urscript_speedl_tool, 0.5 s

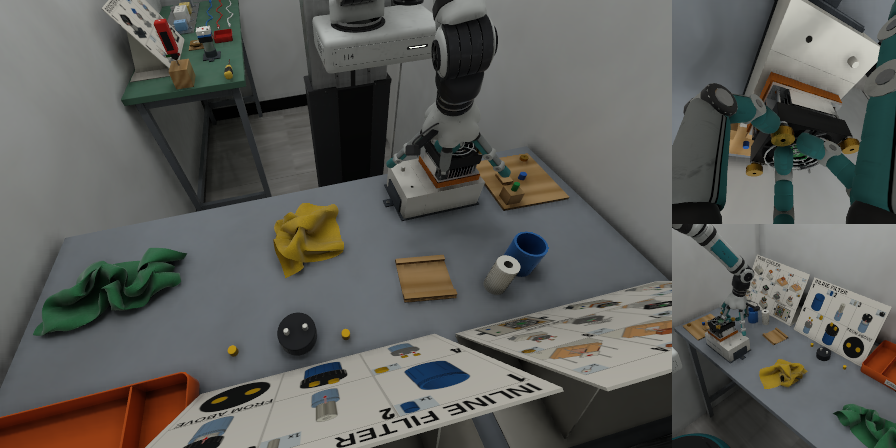R 209 427 534, 16 96 25, 26 -28 92, 23, tips 0 -19 133, 109 -35 132, 12 16 132, -12 16 133, -113 -37 129. Base. Camera 578, -4 76 64, 100 6 0

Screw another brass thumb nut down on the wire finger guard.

speedl(in_tool([-0.001, 0.000, 0.000, 0.00, 0.00, -0.05]), a=5)
rq_move(254)
set_thumb([0.000, 0.013, -0.008])
set_index([-0.008, 0.001, 0.008])
set_middle([-0.008, -0.010, -0.006])
set_ring([0.009, -0.011, -0.005])
set_little([0.009, 0.003, 0.009])
set_base([0.000, 0.000, 0.000])
